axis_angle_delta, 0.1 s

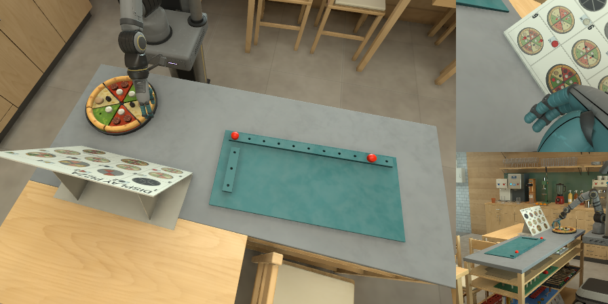R 470 155 69, 0 0 -100, 97 24 -1, 44, tips 13 11 105, 18 68 106, 3 67 105. Base. Camera 880 543 763, -40 -11 -91, -24 97 -1

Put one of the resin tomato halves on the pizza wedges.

position: 0.2 7.4 0.0; rotation: 0.11 -0.31 0.95 1.5; gripper: 4.4; thumb: 0.0 0.0 0.0; index: 0.0 0.0 0.0; middle: 0.0 0.0 0.0
base: 0.0 0.0 0.0
